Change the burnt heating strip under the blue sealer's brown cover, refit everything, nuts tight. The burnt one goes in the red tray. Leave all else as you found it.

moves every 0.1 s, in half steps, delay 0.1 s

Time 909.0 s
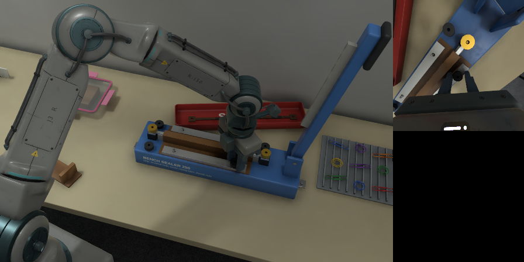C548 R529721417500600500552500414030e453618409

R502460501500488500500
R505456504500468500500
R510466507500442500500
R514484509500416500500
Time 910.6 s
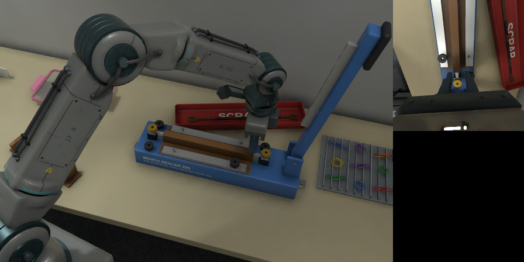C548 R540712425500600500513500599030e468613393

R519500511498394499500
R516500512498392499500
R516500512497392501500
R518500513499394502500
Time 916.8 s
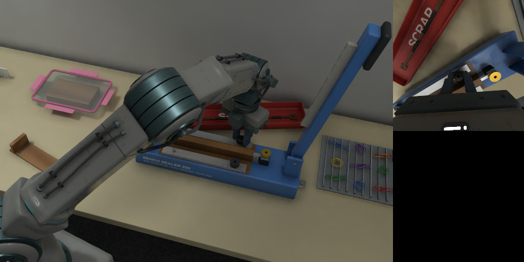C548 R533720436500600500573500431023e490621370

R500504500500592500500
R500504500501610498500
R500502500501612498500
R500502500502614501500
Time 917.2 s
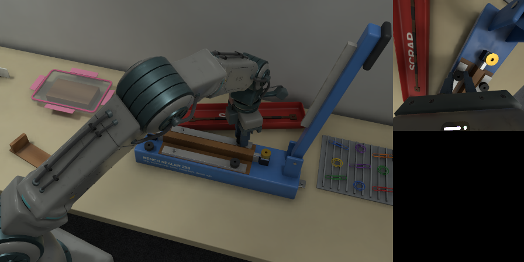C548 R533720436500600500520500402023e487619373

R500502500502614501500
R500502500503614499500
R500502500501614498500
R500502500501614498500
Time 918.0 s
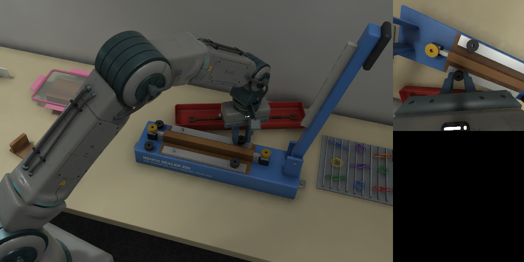C548 R533720436499600500401500489023e478616384

R500500500501614498500
R502500501501614498500
R502500501501612498500
R502500501501612498500
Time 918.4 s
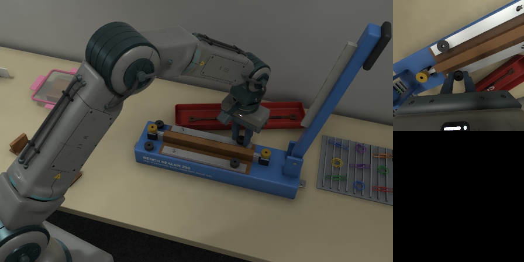C548 R533720436500600500425500566023e473616390

R502500501501612498500
R502500501501612498500
R502500501503612499500
R503498499503612499500
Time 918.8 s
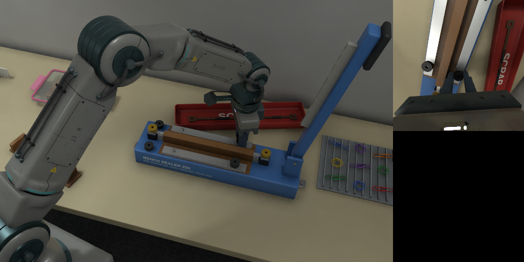C548 R533721436500600500497500600023e469616396

R503498499501612498500
R503498499501612498500
R501498498503612499500
R501498498503612499500
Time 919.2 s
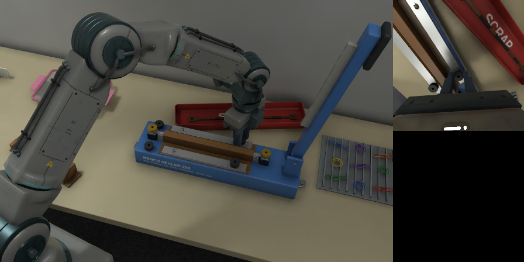C548 R533721436500600500571501570023e464618401

R501498498501612498500
R501498498501612498500
R501498498501612498500
R501498498501612498500
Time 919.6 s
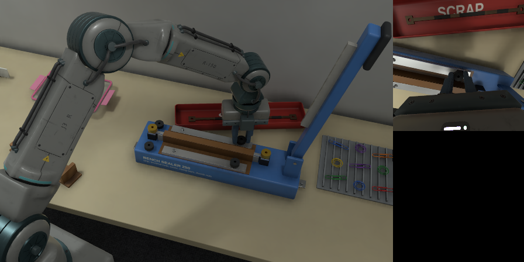C548 R533721436500600500600500495023e460621407

R501498498500612500500
R501498498500612500500
R501498498500606500500
R501498498500568500500
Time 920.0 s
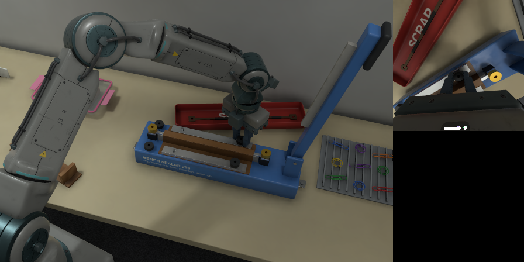C548 R533721436500600500565500424023e456624413

hold
hold
hold
R501498498500500500510
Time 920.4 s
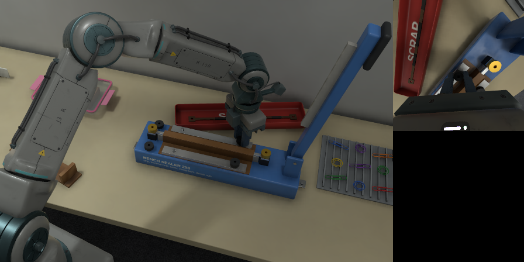C548 R533721436500600500548500412023e455626415

R501498498500500500507
hold
hold
R500500500500474500500
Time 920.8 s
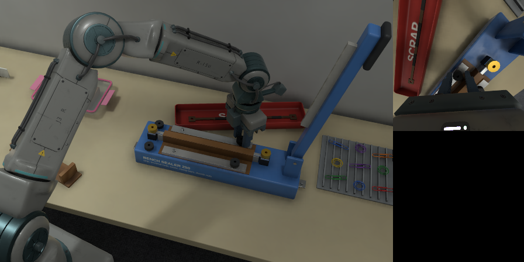C548 R534720435500600500548500412030e455626415

R500500500498432499500
R500500500498400499500
R500500500500388500500
R501500498500388500500
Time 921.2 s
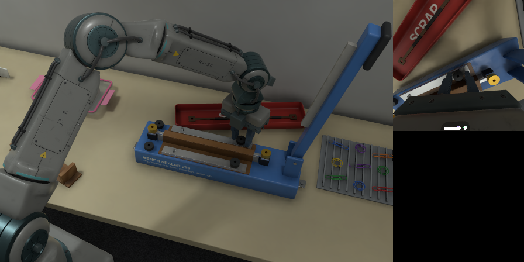C548 R534721435500600500586500449030e457624412

R501498498500388500500
R499498502498388499500
R500500500498388499500
R500500500500388500500
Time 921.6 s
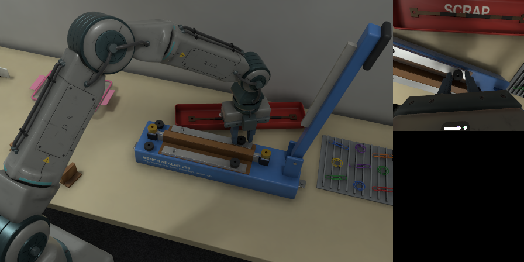C548 R534720435500600500596500528030e461620406

R500500500499388502500
R500500500497388501500
R500500500498388499500
R500498500500388500500
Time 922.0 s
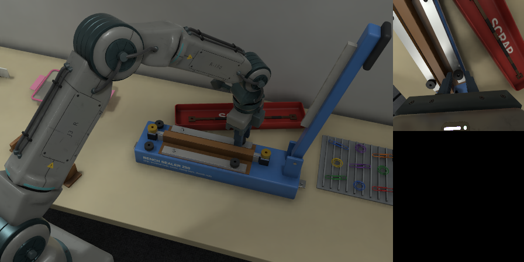C548 R534720436500600500544500590030e465618400

R501500498500388500500
R500500500498388499500
R500500500497388501500
R500498500499388502500
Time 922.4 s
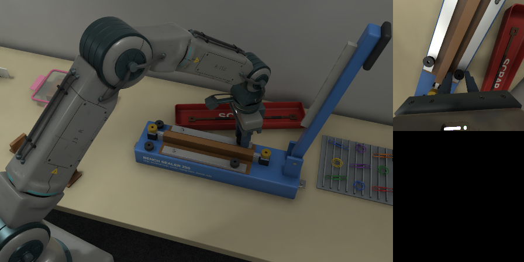C548 R534720435500600500464500593030e469616394

R501500498499388502500
R500500500498388499500
R499500502498388499500
R500500500500388500500
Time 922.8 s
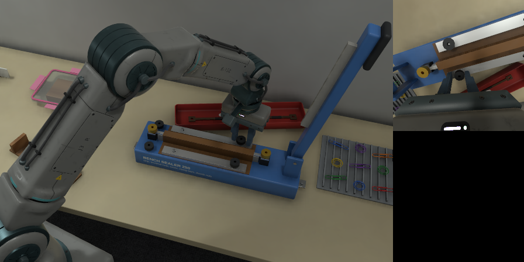C548 R534720435500600500407500537030e474616388

R501500498500388500500
R500500500498388499500
R500500500497388501500
R500500500497388501500
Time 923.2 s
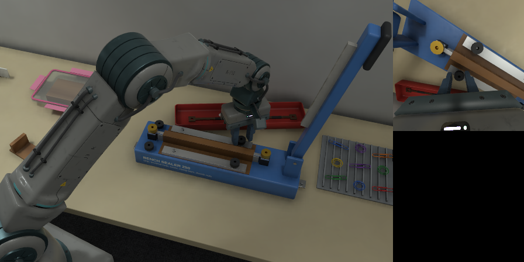C548 R534720435500600500410500457030e478616383

R501500498499388502500
R498500499500388500500
R500502500500390500500
R500500500498388499500
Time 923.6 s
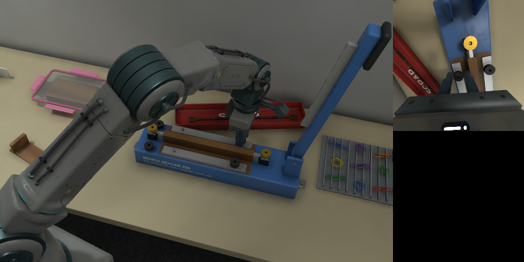C548 R534720435500600500471500404030e483617377

R500500500497388501500
R500500500499388502500
R500502500499388502500
R500500500500412500500
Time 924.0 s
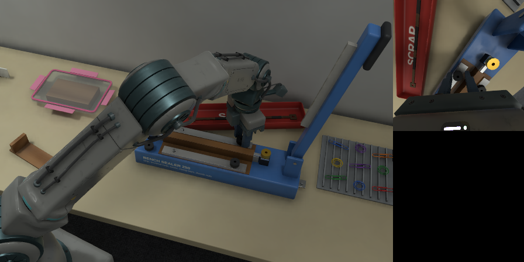C548 R534720435500600500550500413030e488620372

R499500502500456500500
R500500500
hold
hold
R500498500500502500470
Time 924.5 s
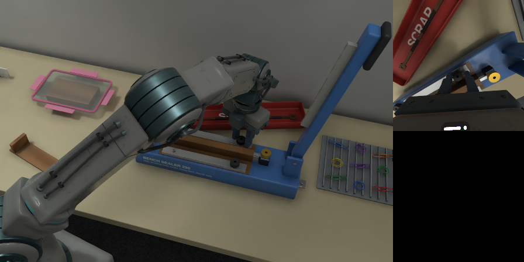C548 R534720435500600500573500432030e490622369

hold
hold
hold
R503500499500524500500
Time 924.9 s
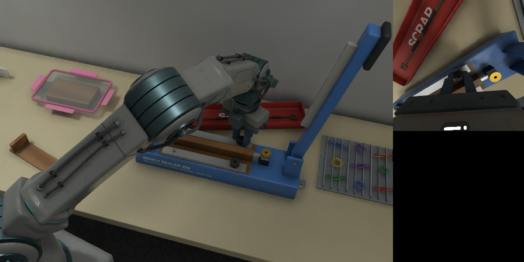C548 R533720436500600500573500432024e490621370

R503500499501568498500
R503500499501600498500
R503500499501612498500
R503500499501614498500
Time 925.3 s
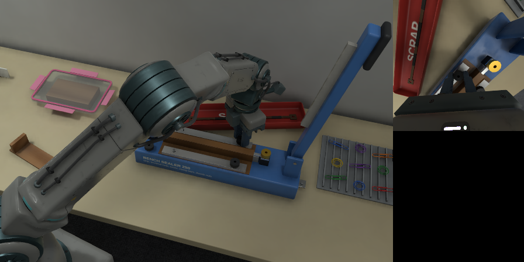C548 R533720436500600500539500408024e488620372

R503500497501614498500
R503500499503614499500
R503498499503614499500
R503498499501612498500
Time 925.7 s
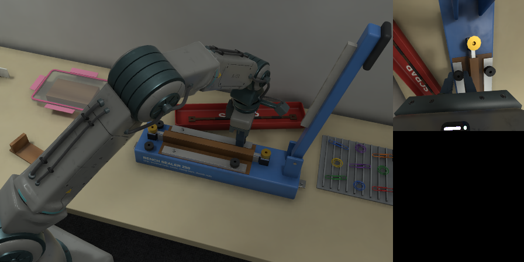C548 R533720436500600500468500405024e483618378

R503498499501612498500
R503498499501614498500
R503498499501614498500
R503498499501612498500
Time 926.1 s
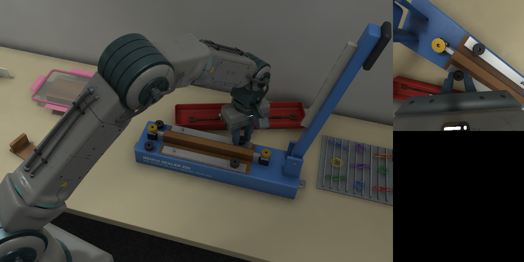C548 R533720436499600500405499469024e478616383

R503498499501612498500
R503498499501612498500
R503498499501612498500
R503498499501614498500
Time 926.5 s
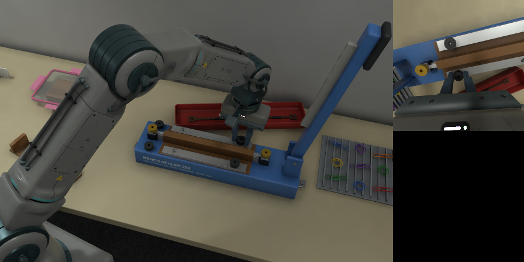C548 R533721436499600500413499549024e474616389

R504498500499614497500
R505498498499612497500
R505498498501612498500
R503498497501612498500
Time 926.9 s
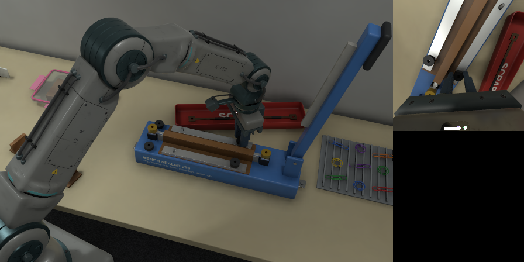C548 R533721436499600500477500597024e470616395

R503498497501612498500
R503498499501612498500
R503500499501614498500
R503500497501614498500
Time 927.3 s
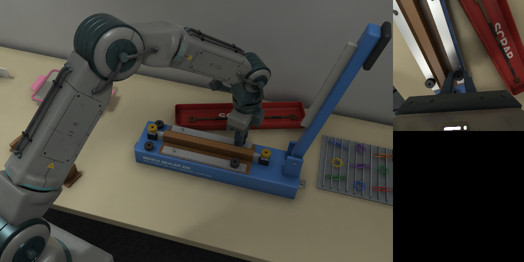C548 R533721436499600500555500583024e465618400

R503500497501612498500
R503500497501612498500
R503500497501612498500
R503500497500612500500
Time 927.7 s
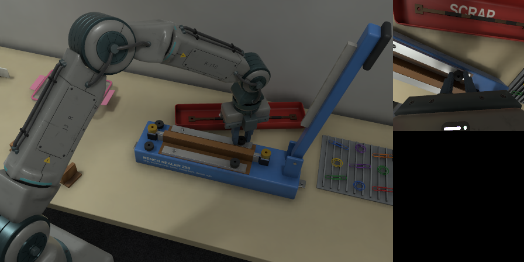C548 R533721436499600500599501516024e461620406

R503500497500614500500
R503500499500614500500
R501500498500612500500
R501500498500588500500
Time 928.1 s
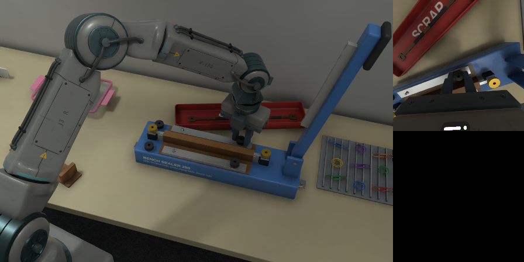C548 R533721436500600501578501438024e457624412

R501500498498544499500
hold
hold
R501500498500500500510
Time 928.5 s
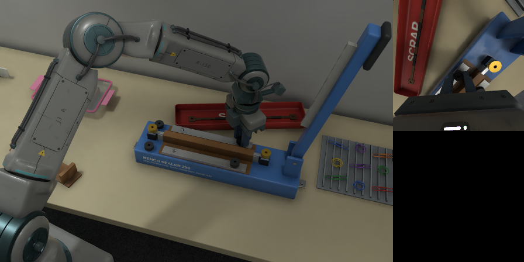C548 R533721436500600500548500412024e455626415

R501500498500500500506
hold
R500500500
R500500500498496499500
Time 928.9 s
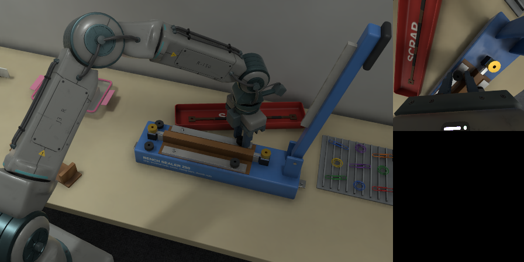C548 R534721435500600500548500412030e455626415

R499500502498484499500
R497500503500464500500
R497500501500432500500
R500498500500406500500
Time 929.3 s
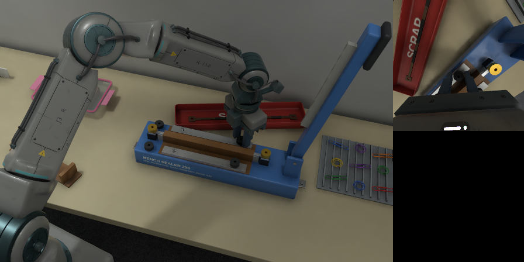C548 R533721436500600500559500419030e456625414

R500498500500394500500
R500500500500392500500
R501500498498390499500
R500500500498390499500
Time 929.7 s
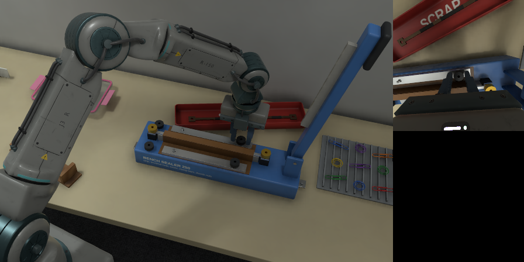C548 R533721436500600500598500479030e459621409

R500498500497390501500
R500498500499390502500
R500498500500390500500
R501500498500392500500
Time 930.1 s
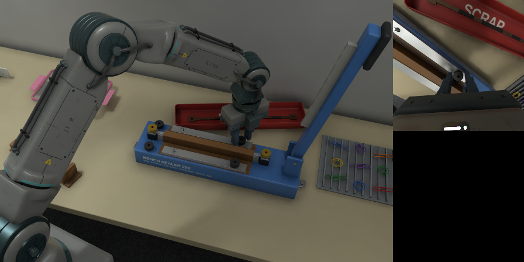C548 R533721436500600500582500557030e463619403

R500500500500392500500
R500500500498390499500
R498500499498390499500
R500500500497390501500
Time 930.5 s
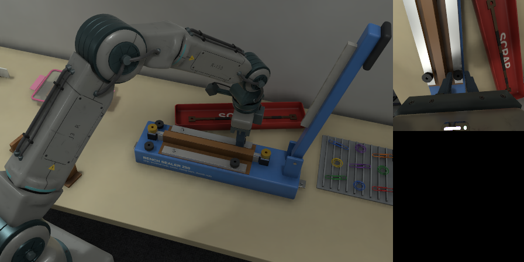C548 R533721436500600500516500599030e467616397

R500500500499390502500
R500500500500390500500
R500498500500392500500
R500498500498392499500
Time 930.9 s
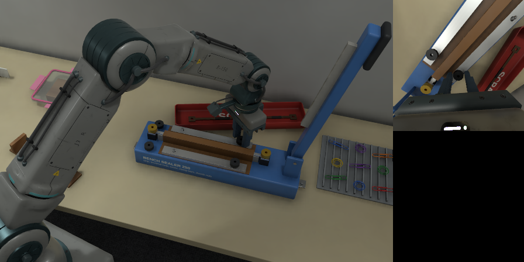C548 R533721436500600500440500580030e472616391

R500500500497390501500
R500500500497390501500
R500500500500390500500
R500500500500390500500
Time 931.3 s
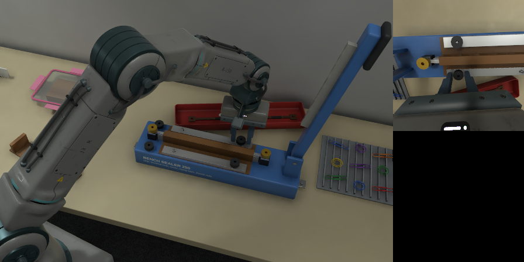C548 R533720436500600500401500512030e476616386

R500500500498392499500
R500500500497392501500
R500500500499390502500
R501500498500390500500
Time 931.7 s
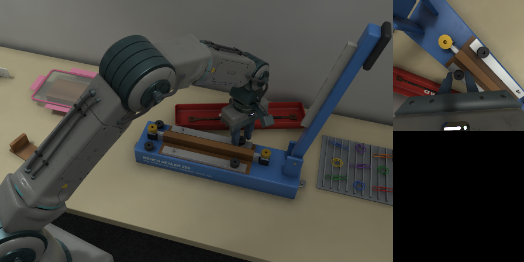C548 R533720436500600500422500437030e480616381

R500500500500390500500
R497500501498390499500
R500500500497390501500
R500500500499392502500
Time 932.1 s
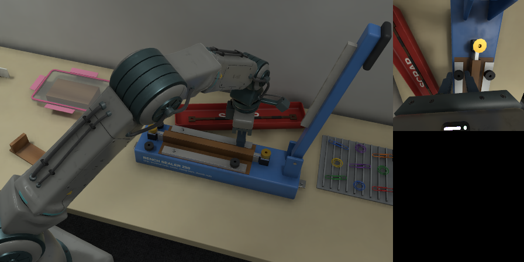C548 R533720436500600500492500400030e485618375

R500500500499392502500
R500500500500398500500
R500500500500434500500
hold
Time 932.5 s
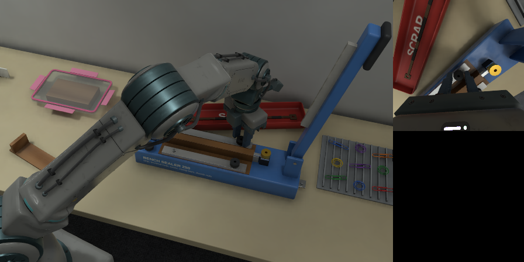C548 R533720436500600500565500424030e489621370

hold
hold
R500500500500500500470
hold
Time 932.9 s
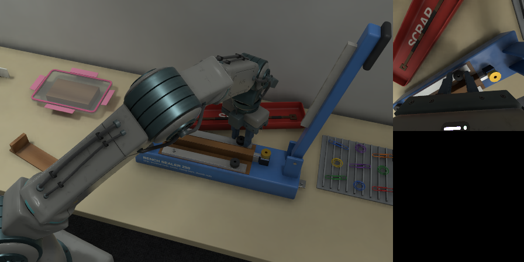C548 R533720436500600500573500431030e490621370

hold
hold
R500500500500526500500
R500500500500570500500
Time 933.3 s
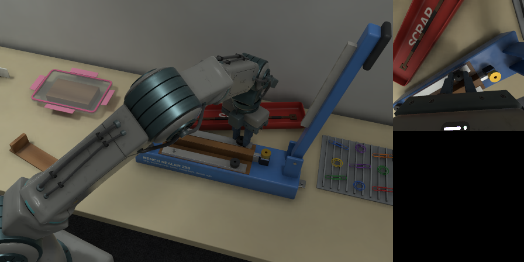C548 R533720436500600500572500430023e490621370

R500500500501600498500
R500500500501610498500
R500500500501612498500
R500500500503614499500
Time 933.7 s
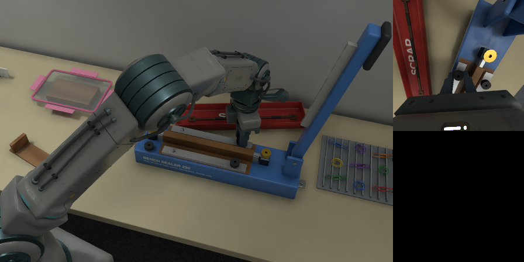C548 R533720436500600500508500400023e486619374

R500500500503614499500
R500500500503612499500
R500500500503612499500
R499500502503612499500
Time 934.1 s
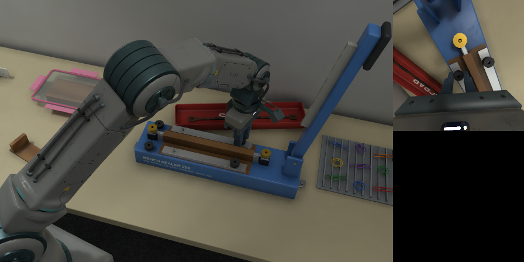C548 R533720436500600500432500427023e481617379

R499500502501612498500
R499500502501612498500
R499498502501612498500
R502498501503614499500
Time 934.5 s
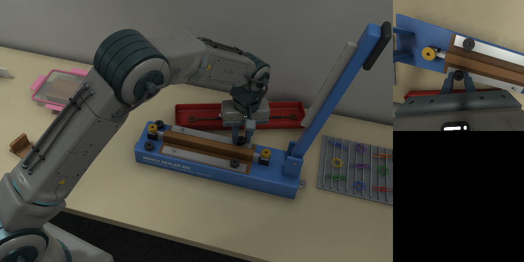C548 R533720435499600500400499501023e477616385

R502498501503614499500
R502498501501612498500
R502498501501612498500
R502498501501612498500
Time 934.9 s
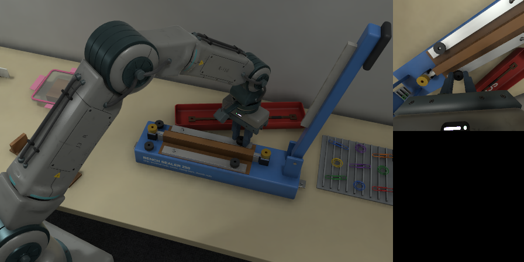C548 R533721436499600500433500574023e472616391

R502500501501612498500
R502500501501612498500
R502500501503614499500
R502500501503614499500
